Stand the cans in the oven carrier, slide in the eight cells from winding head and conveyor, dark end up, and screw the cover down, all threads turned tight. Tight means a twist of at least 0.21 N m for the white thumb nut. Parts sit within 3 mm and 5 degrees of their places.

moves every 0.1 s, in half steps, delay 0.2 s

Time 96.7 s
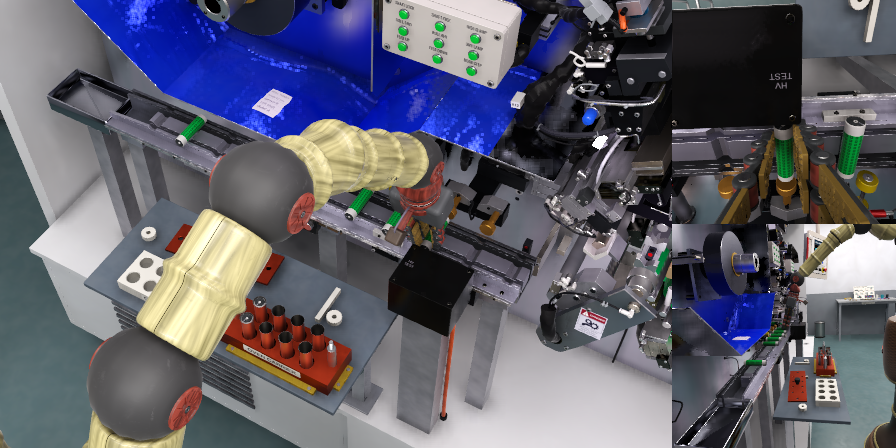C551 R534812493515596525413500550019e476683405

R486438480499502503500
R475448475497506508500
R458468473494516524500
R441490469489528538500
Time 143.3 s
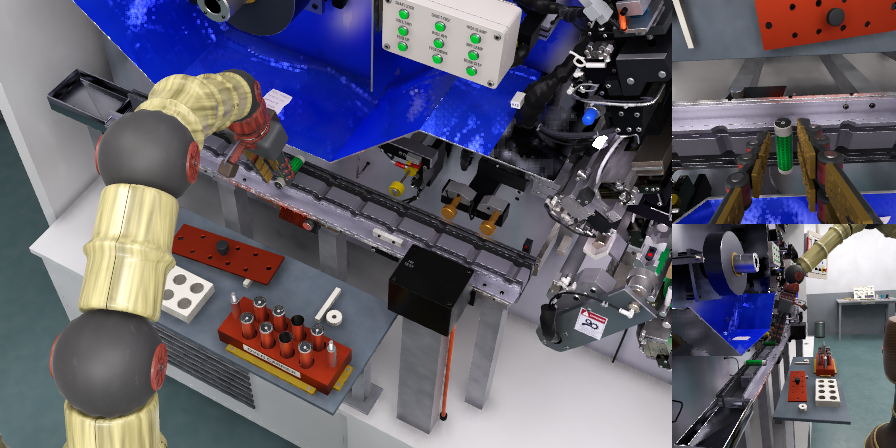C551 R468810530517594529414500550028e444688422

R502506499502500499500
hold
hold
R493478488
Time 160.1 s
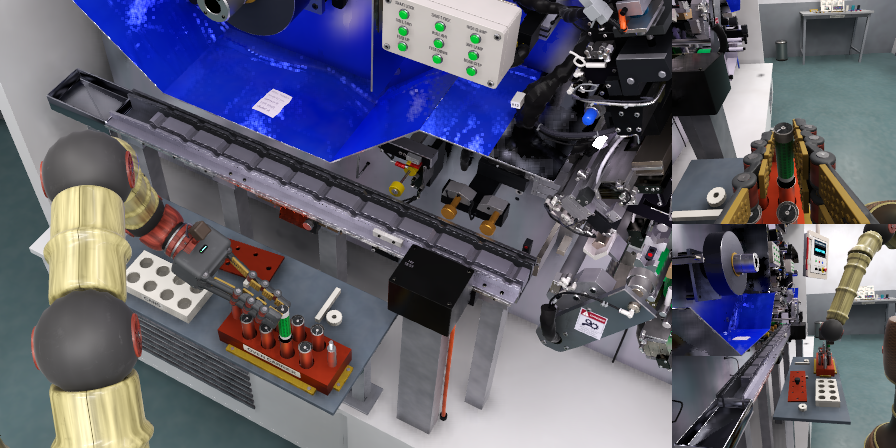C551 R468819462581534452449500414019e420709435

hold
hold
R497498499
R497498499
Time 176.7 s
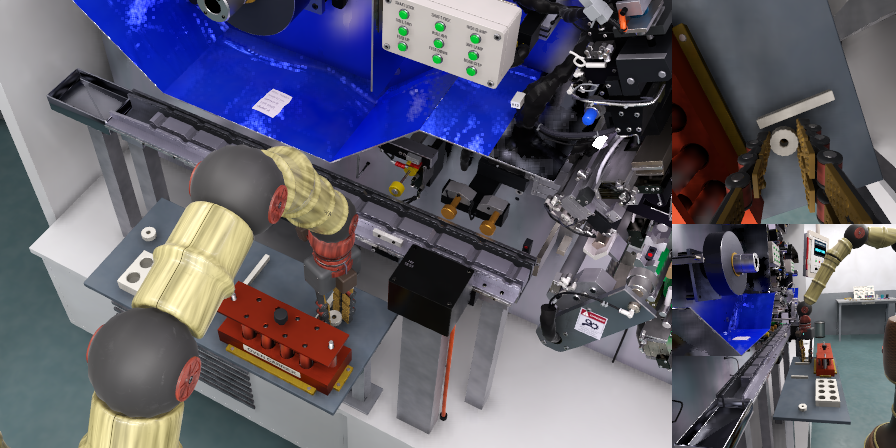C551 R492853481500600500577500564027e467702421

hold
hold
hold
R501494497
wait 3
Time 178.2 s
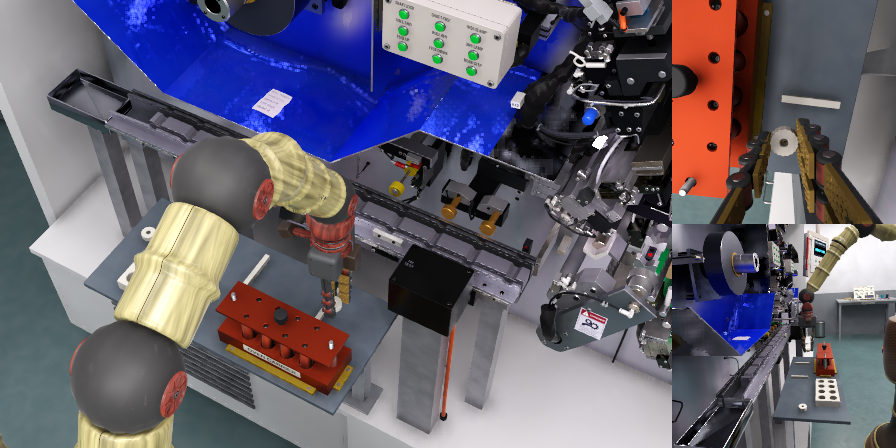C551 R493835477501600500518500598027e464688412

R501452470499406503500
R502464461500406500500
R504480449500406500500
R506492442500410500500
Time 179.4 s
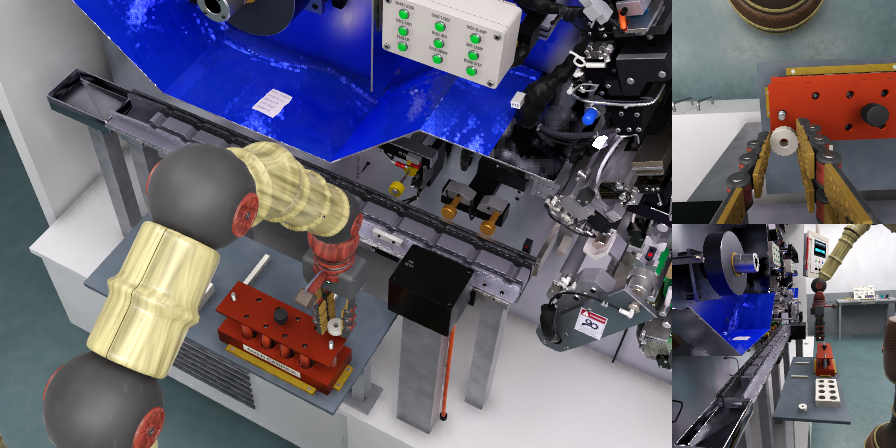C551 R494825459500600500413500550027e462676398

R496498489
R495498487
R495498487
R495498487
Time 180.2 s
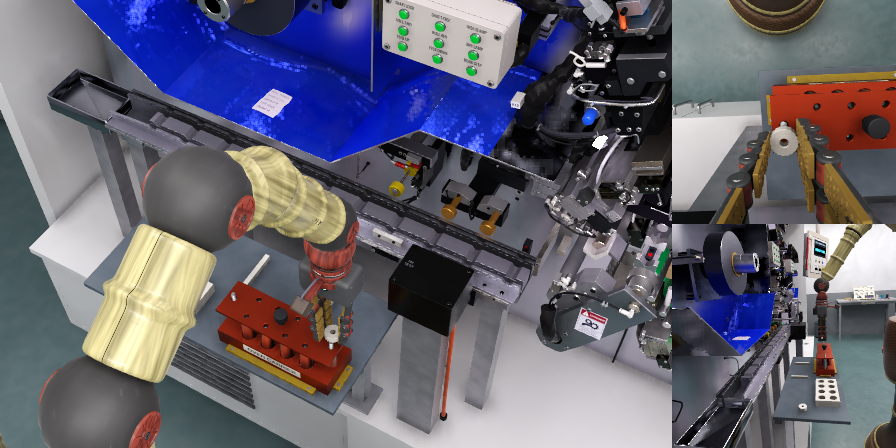C551 R492826455500600500413500550027e462675396

R497504493
R498508494
R499508496
R501506497
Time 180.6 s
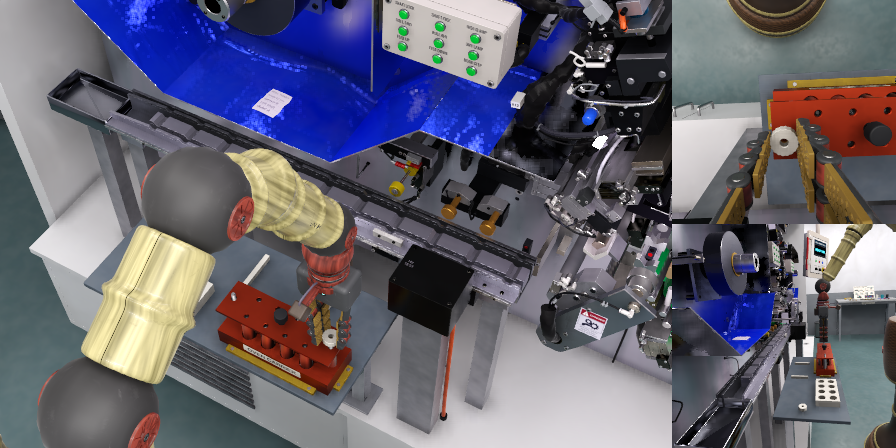C551 R492827454500600500413500550027e462676396

R501506497
R499508496
R499508496
hold
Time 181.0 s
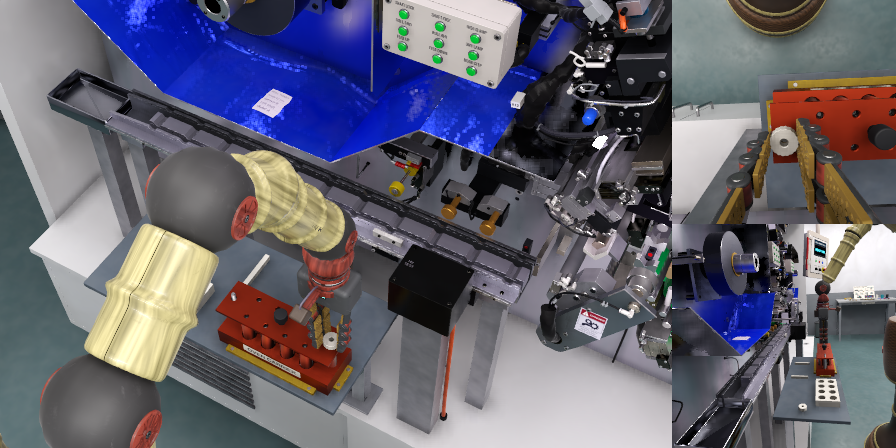C551 R492829454500600500414500550027e462677397

hold
R499498498500546500500
R499498496500590500500
R499498496500606500500
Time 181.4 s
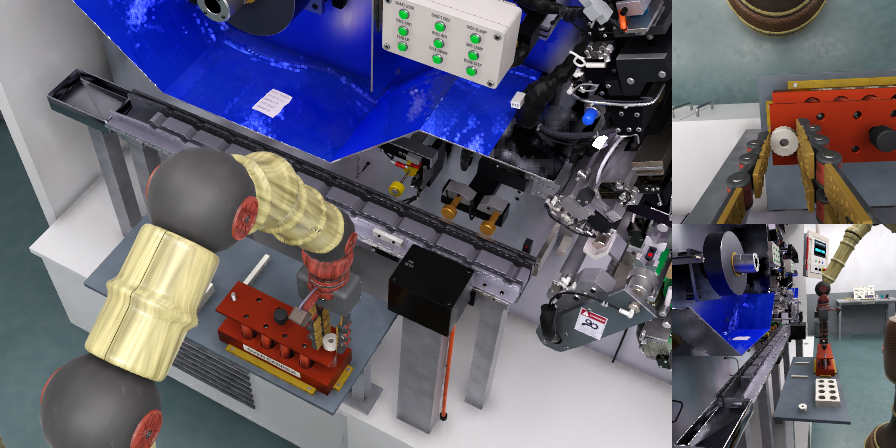C551 R492830454500600500421500561027e462677397

R499498498499608498500
R497498499499610498500
R497498499499610498500
R497498499500608500500
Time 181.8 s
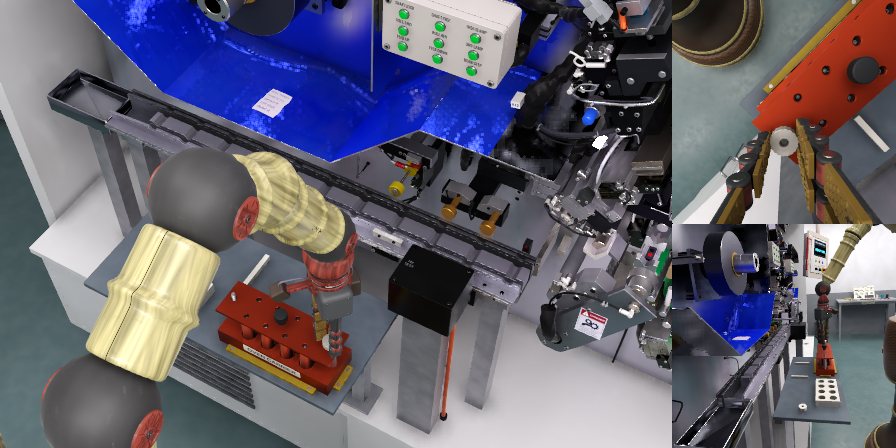C551 R492830454500600500490500600027e462677397

R498498501500608500500
R498498501500608500500
R498498501500608500500
R499498503500608500500
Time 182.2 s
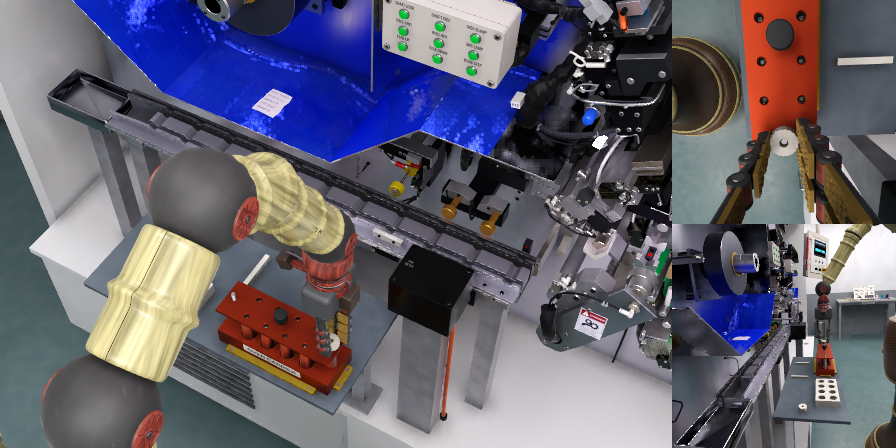C551 R492830454500600500566500575027e462677397

R499498503500608500500
R499498503500608500500
R501498502500602500510
R501498502500564500507
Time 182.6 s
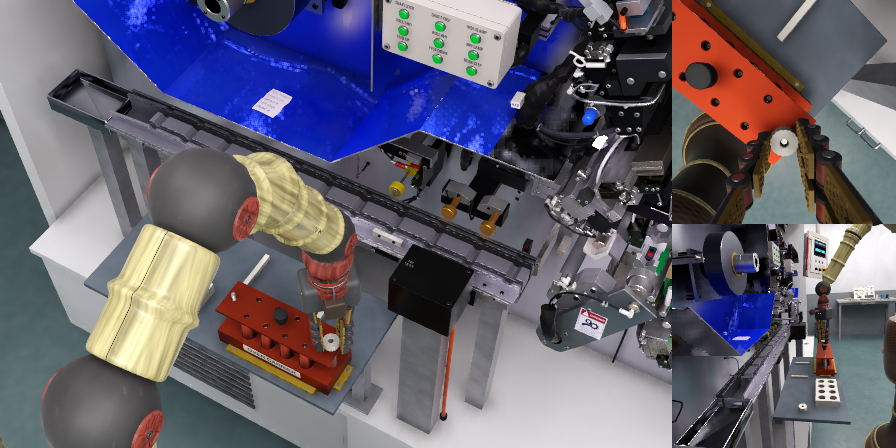C551 R492830454500600500600500504027e463677398

hold
R501498502502502499500
hold
hold
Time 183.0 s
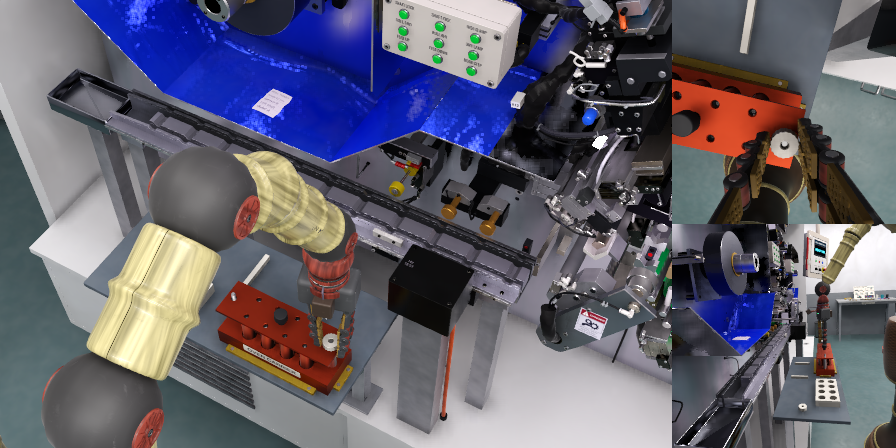C551 R492830455500600500597500475034e463677398

R500494496500492500500
R499494498500450500500
R499494498500406500500
R499496496501384502500
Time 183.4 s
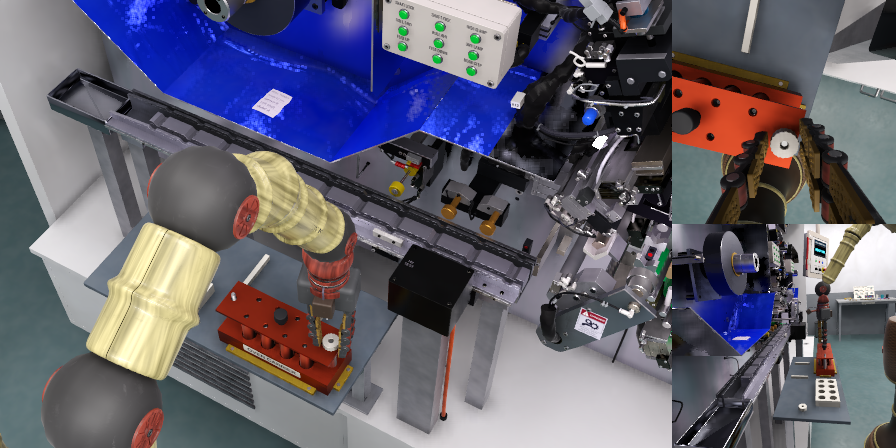C551 R492830454500600500600500491034e462677398

R499496496501380502500
R500496496501382502500
R500496496502382499500
R500496496502382499500
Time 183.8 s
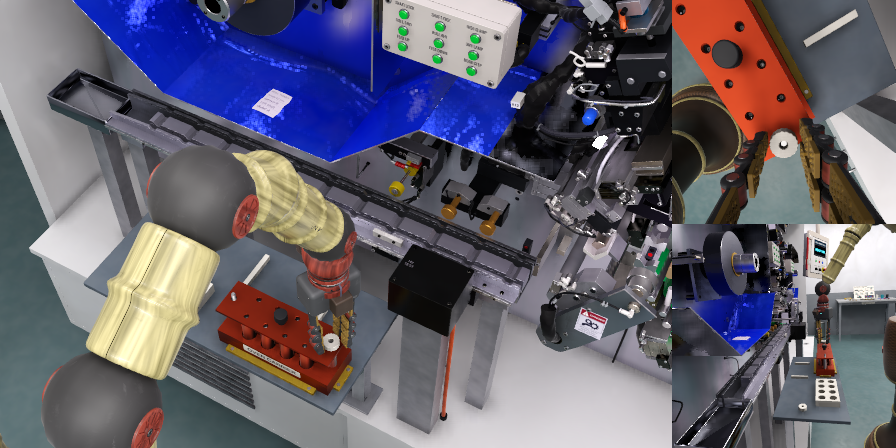C551 R492829454500600499571501571034e462677398

R499496496501380502500
R501498497501380502500
R502498499500382500500
R501496497500382500500
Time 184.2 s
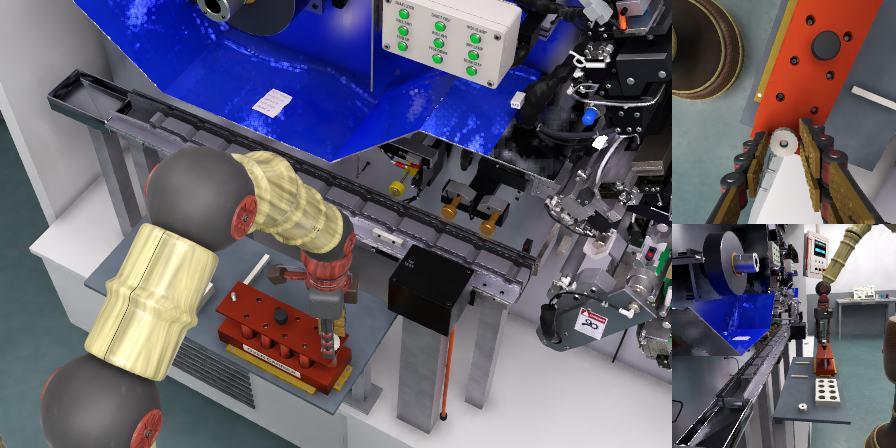C551 R492829454500600500488500599034e462677397

R501496497501382502500
R501496497501382502500
R501496497500380500500
R501498497502380499500
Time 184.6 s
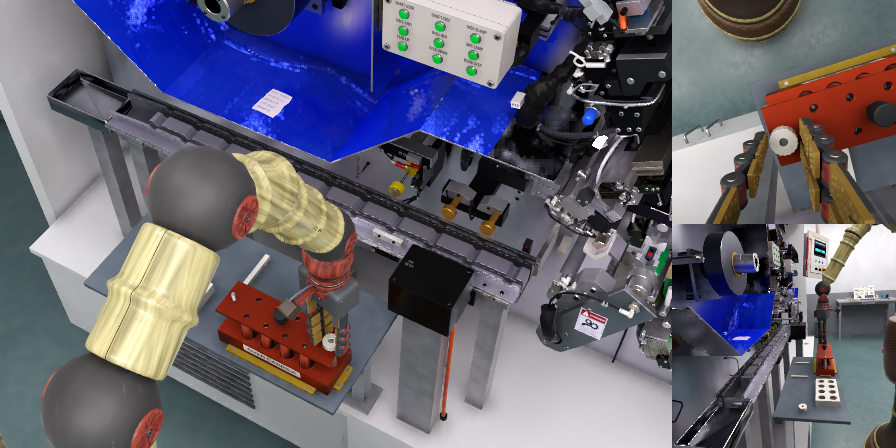C551 R492829454500600500415500553034e463677397

R499498498503382501500
R499496498501382502500
R501496497500382500500
R501498497500382500500
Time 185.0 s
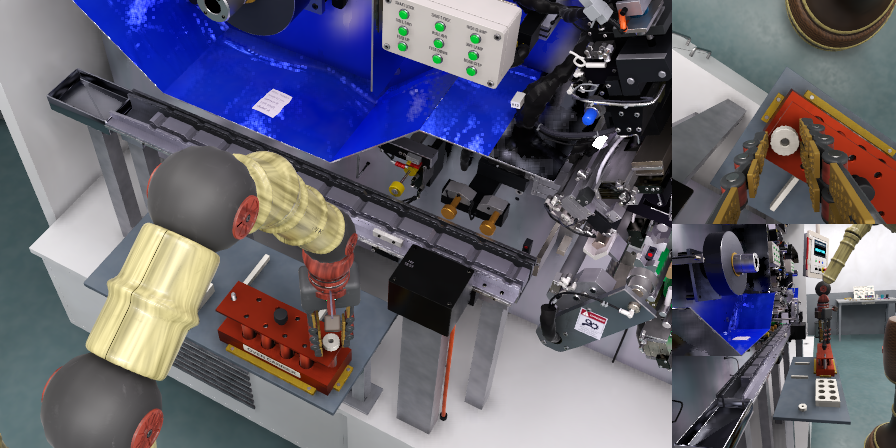C551 R492829454500600500406500467034e463677397

R499498498500380500500
R499496498503380501500
R499496498503382501500
R499496498500382500500
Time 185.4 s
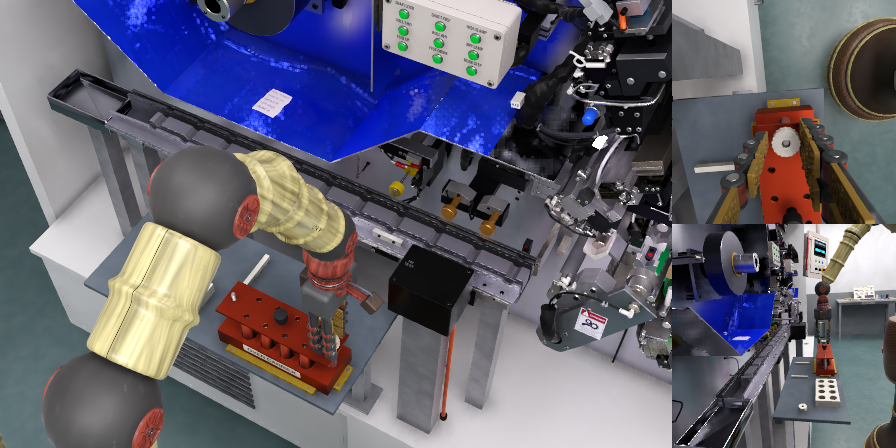C551 R492830454500600500467500406034e463677398

R499496498500380500500
R499496498501382502500
R499496496501390502466
R499496498502430499500
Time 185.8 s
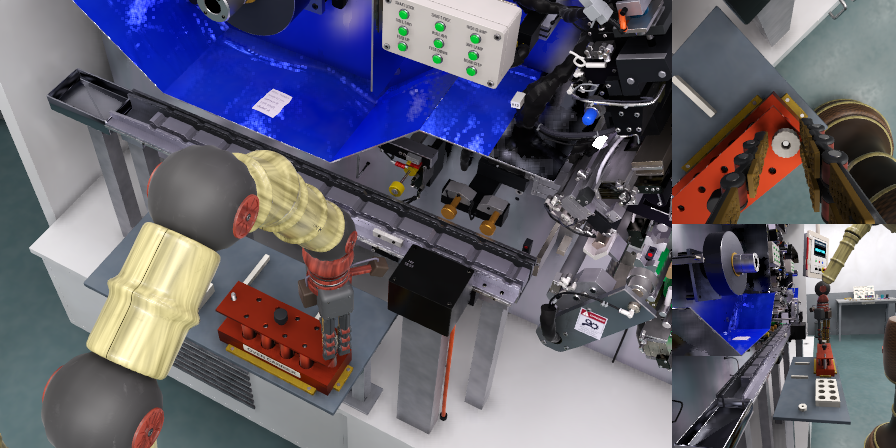C551 R492829454500600500553500415034e463677398

hold
hold
hold
hold
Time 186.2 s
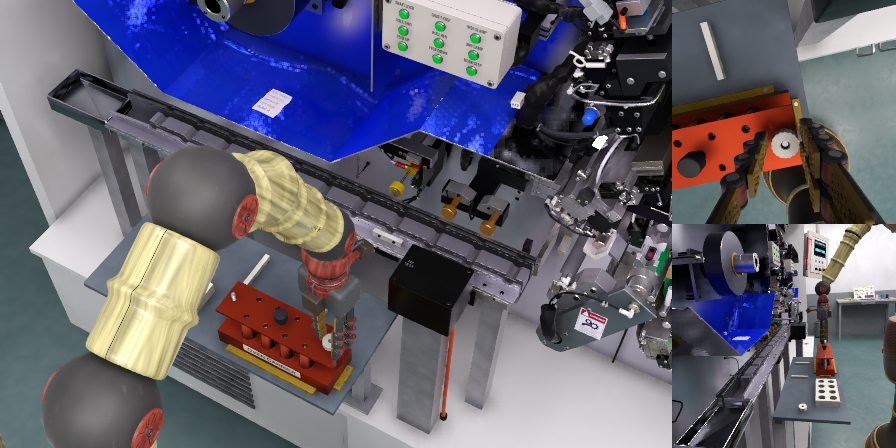C551 R492829455500600500576500435032e462677398

R497498499501500502500
hold
R497498499500508500500
R499498498500550500500
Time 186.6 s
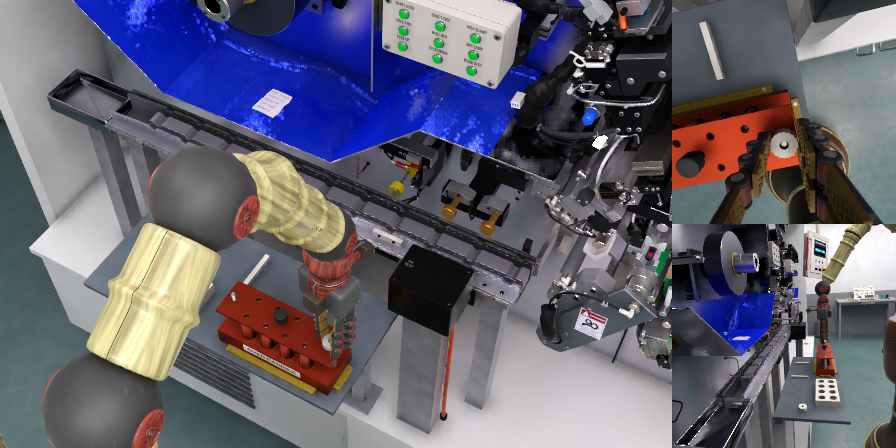C551 R492829454500600500576500435027e463677398

R499498498500594500500
R499498498500616500500
R499498498500620500500
R498498501500622500500
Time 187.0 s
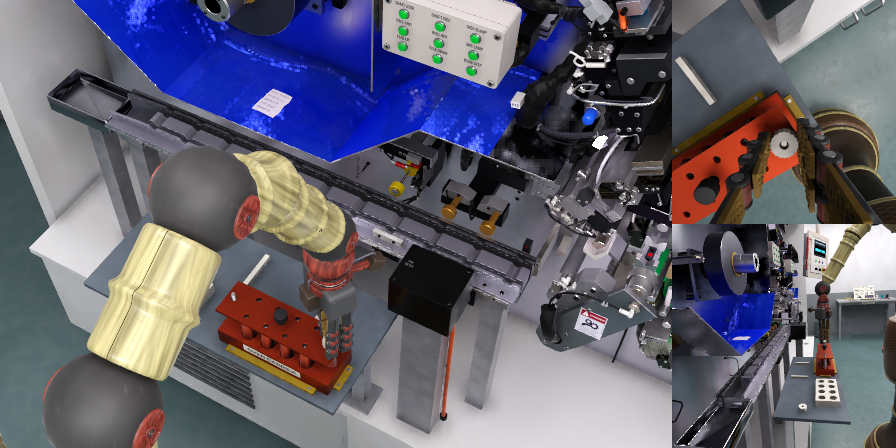C551 R492829454500600500529500404027e463677398

R498498501500622500500
R498498501500620500500
R498498501500620500500
R499498503500620500500
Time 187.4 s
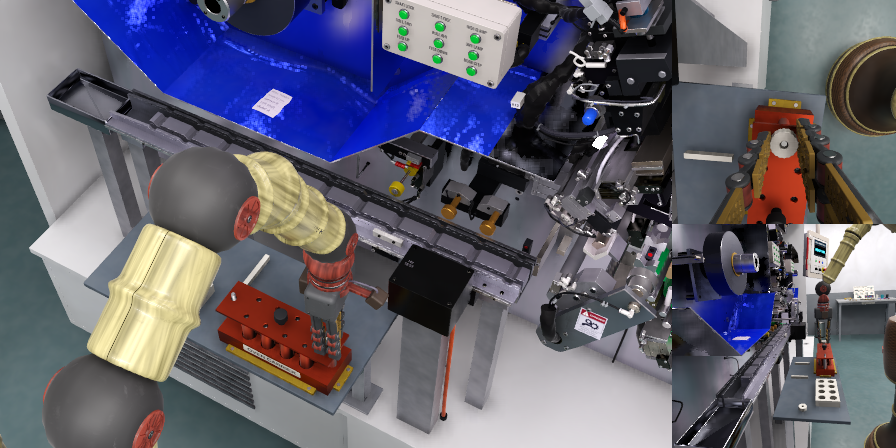C551 R492829454500600500443500418027e463677398

R499498503500620500500
R501498502502622499500
R501498502501622497500
R501498502501620497500
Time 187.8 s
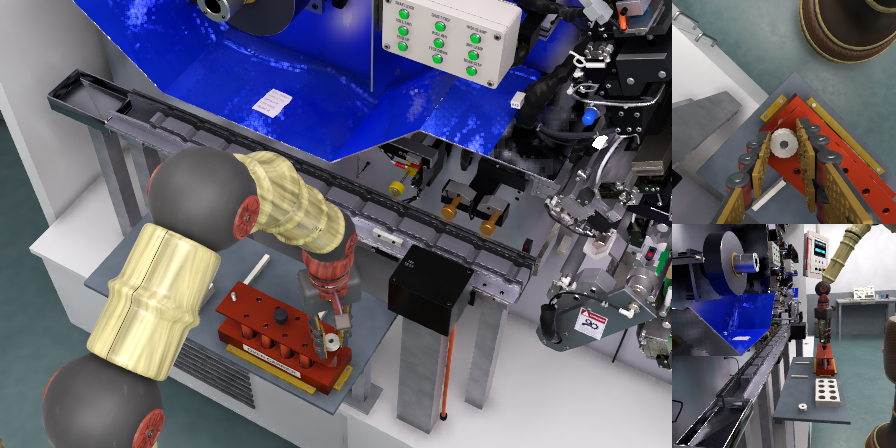C551 R492830453500600499400500493027e463677398

R501498502501620497500
R501498502501622497500
R503498501501622497500
R503498501501620497500
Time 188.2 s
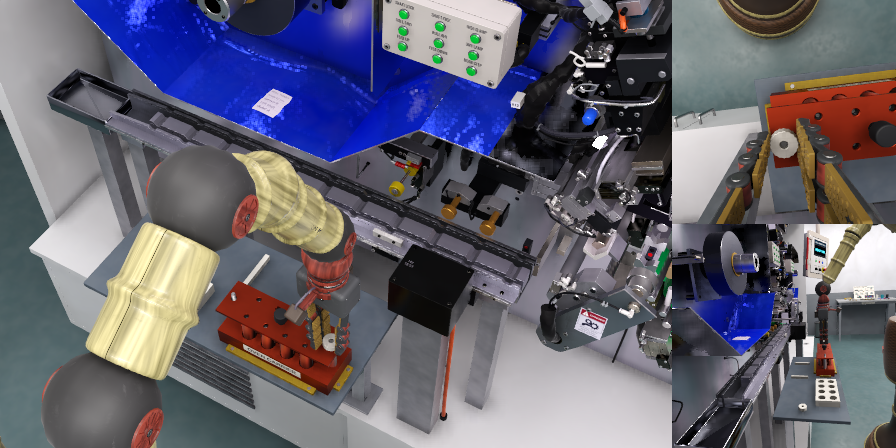C551 R491830454500600499433500574027e463677398

R502498499501620497500
R502498499499620498500
R502498499499620498500
R502498499499622498500
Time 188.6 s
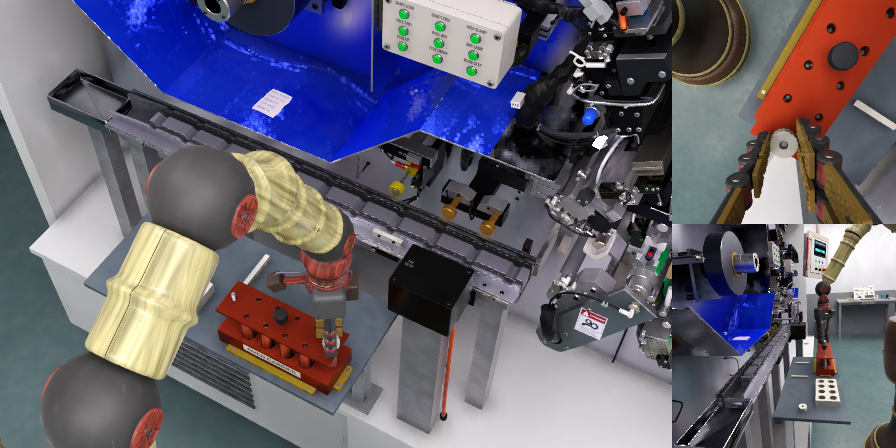C551 R491830454500600500515500599027e463677398

R501498497499622498500
R501498497499620498500
R501498497499618498500
R501498497499618498500
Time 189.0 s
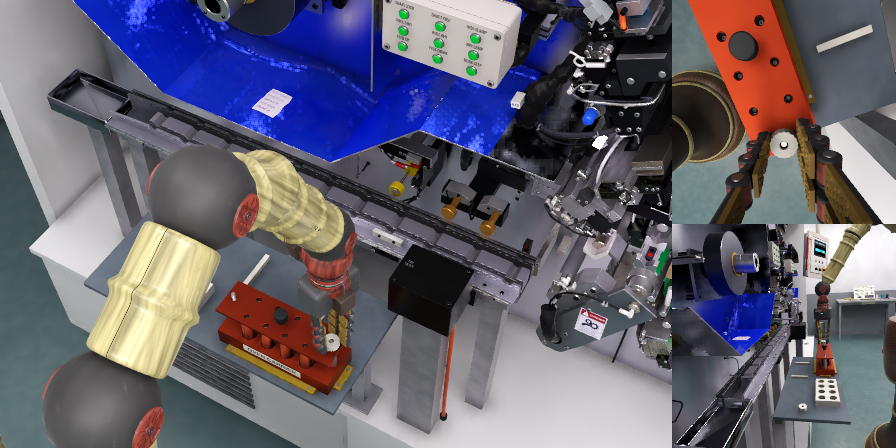C551 R491830455499600500587501549027e463677398

R500498496499610498500
R500496496499570498500
R499496496
R499496496499504498500
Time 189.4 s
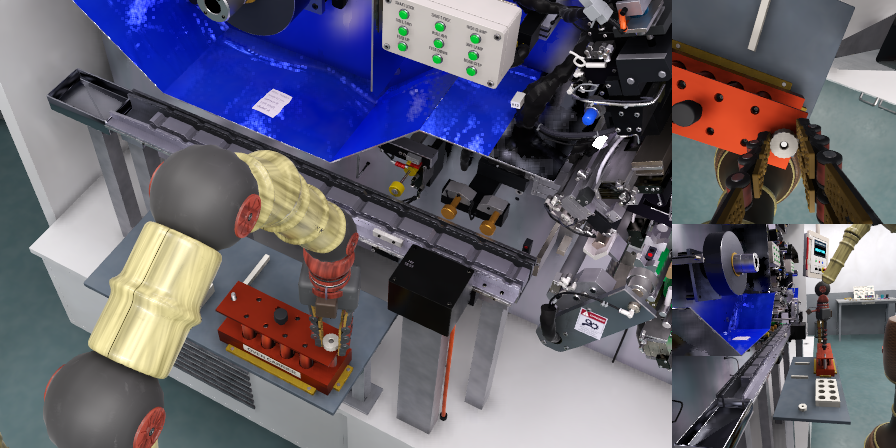C551 R492830455499600500597501477027e463677398

hold
hold
R499496496500498500510
R499496496500498500507
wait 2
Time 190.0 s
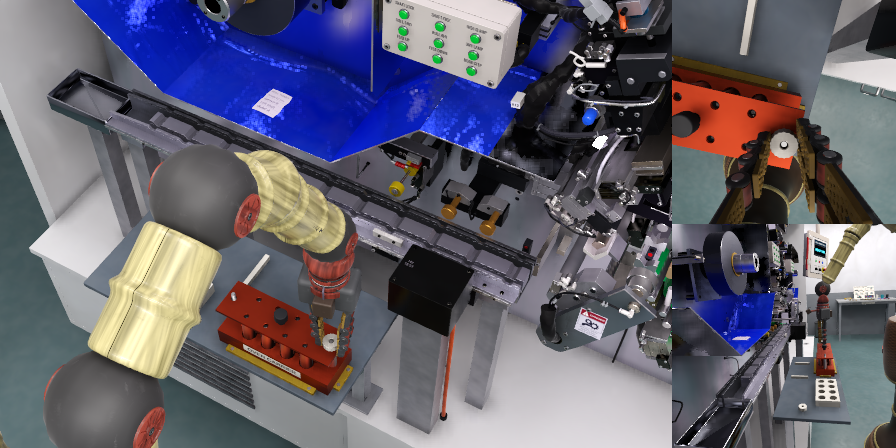C551 R492830455500600500597500475027e463677398

hold
hold
R500498500500492500500
R499498498500450500500
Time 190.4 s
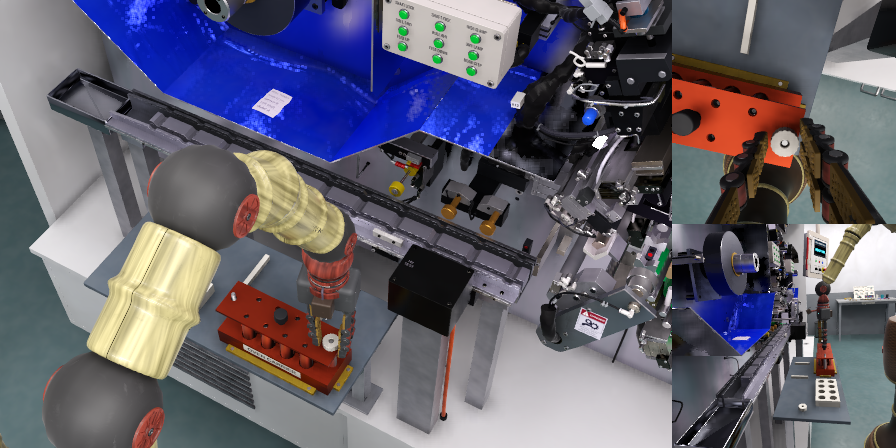C551 R492830454500600500597500476034e463677398

R499496496500406500500
R499496496500386500500
R499496496501382502500
R501496497501380502500
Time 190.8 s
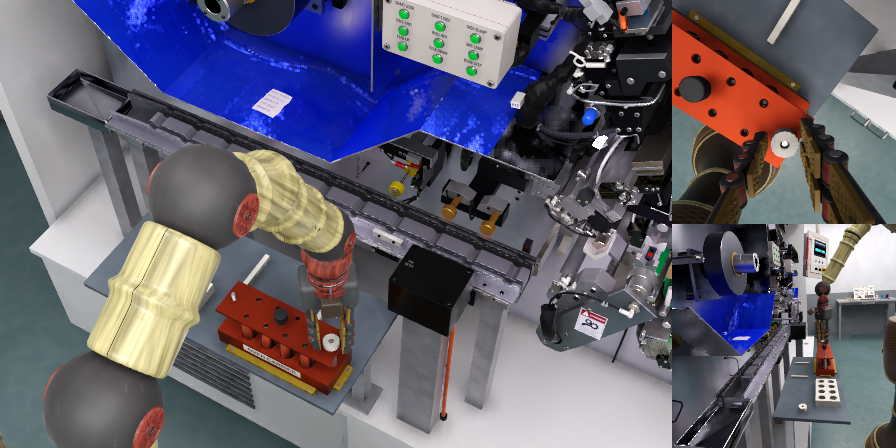C551 R491830454500600500594500533034e462677398

R501496497501380502500
R500498496501382502500
R500498496501382502500
R500496496502382499500
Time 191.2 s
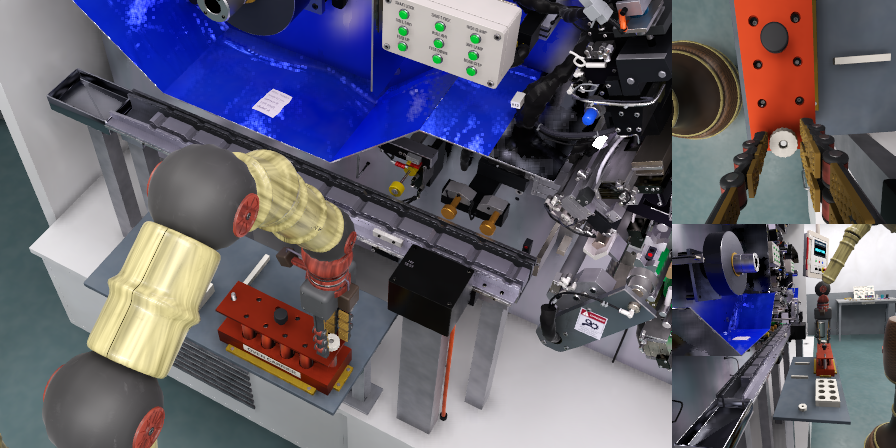C551 R491830454500600499533501595034e463677398

R501496497502382499500
R501496497501380502500
R501496497501380502500
R501496497500382500500
